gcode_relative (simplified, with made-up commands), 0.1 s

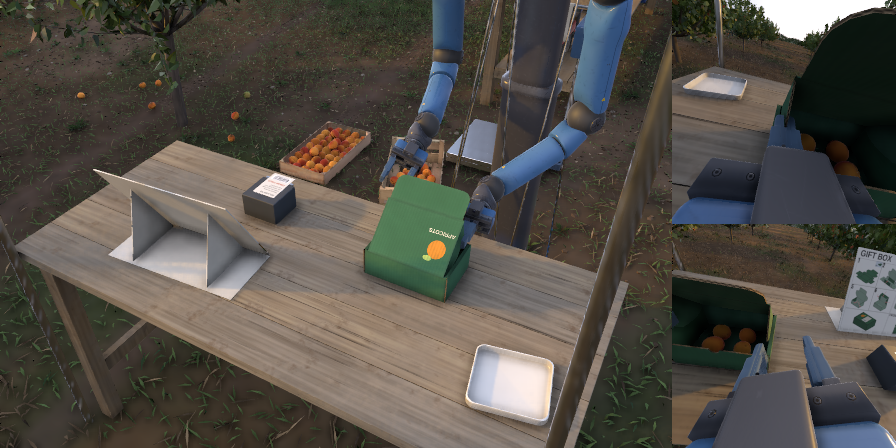R 449 -141 167, 94 10 -32, 20 -93 32, 53. L 512 105 112, 99 12 -10, 13 -99 5, 3. Base. Camera 1661 604 1120, -62 -49 -61, -60 80 -3

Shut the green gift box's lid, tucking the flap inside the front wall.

T1 G91 G1 X-2.0 Y-1.9 Z5.9 A-2.8 B1.3 C1.1 S52.5
T2 G91 G1 X0.0 Y0.0 Z0.0 A0.0 B0.0 C0.0 S4.0
